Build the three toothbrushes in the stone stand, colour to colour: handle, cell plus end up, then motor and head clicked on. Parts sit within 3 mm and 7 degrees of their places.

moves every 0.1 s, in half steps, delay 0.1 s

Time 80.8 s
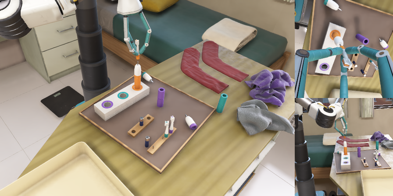C542 R494618450518598489556480420006t500491698i508505698m492505699e414565403

R503512503
R501514502
R499516504
hold
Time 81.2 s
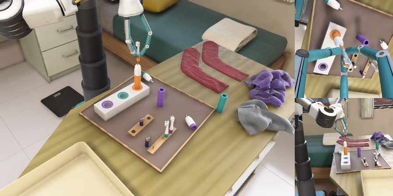C542 R495621450517598488559480422006t500491698i508505698m492505699e415565403

R499506504
hold
hold
hold
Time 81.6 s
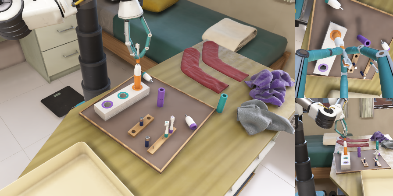C542 R495622450517598488559480422006t500491698i508505698m493505699e415566403

R499508502
R499516502
R499526502
R499532502
R499534502
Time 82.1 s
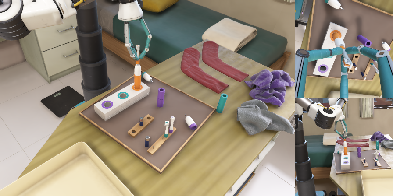C542 R495624450518598488559480422006t500491698i508505698m493505698e414566403

R499532504
R499532504t500507498m512490494
R499522502t500509497
R499510502
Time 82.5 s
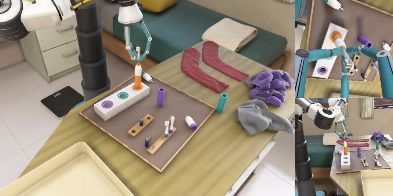C542 R495626450518598488559479422006t500492697i509506698m494507698e413567404

R498496501
R498486499
R499482502
R499482504i486492495m513491495
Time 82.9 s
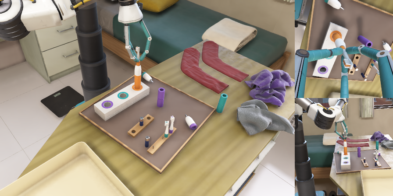C542 R495626450518598488559480422006t500491698i509506698m493506698e413567404

hold
hold
hold
hold
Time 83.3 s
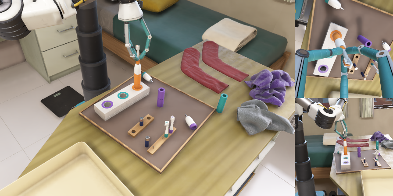C542 R494624450517598488559480422006t500491698i508506699m493505698e414566403

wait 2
R501508502t500505498i493496497m507496497
R501516502t500501500i500500501m500500501
R499514502t500499500i501500500m499500500
R499504502t500498500i501501500m499501500
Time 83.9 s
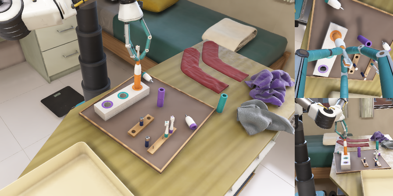C542 R495625450517598488559480422008t500490698i509506699m492506699e414566403

R499498504i501501499m498501499
R501494504t500497500i502501500m498501500
R501474504t500491500i508504500m492504500
R501450504t500485501i513507501m487507501
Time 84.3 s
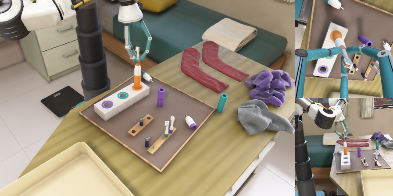C542 R495626450517598488559480422012t500488698i511507699m490507698e414566403

R501418502t500483501i515508500m484508501
R504396501e528440474
R519396499501500498500e537424471
R539410494e543414470
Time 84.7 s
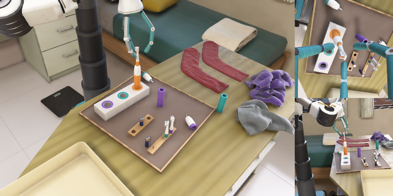C542 R495616450518598488559480422049t500469699i526515699m474515699e417562402

R575446485499500496500e550434483
R608476477500498494500
R630508473500498492500
R638526471500498492500
